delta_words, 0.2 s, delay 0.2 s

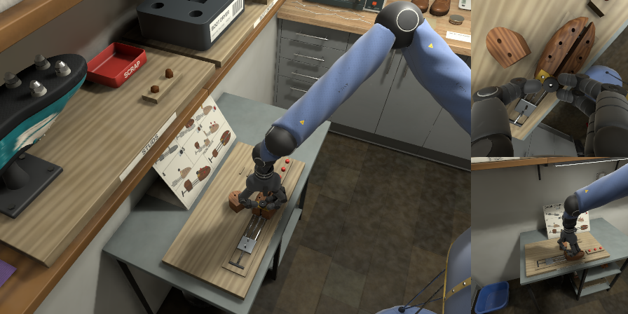R 63 1061 724, -1 100 0, 100 1 9, 25, tips 0 -25 159, 15 23 160, -15 23 160. Base. Camera 1150, -2 74 67, 100 3 0

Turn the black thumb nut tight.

R right 1 up 1 near 1 ccw 48 close 1t500500499i500500500m500500500 B500500500
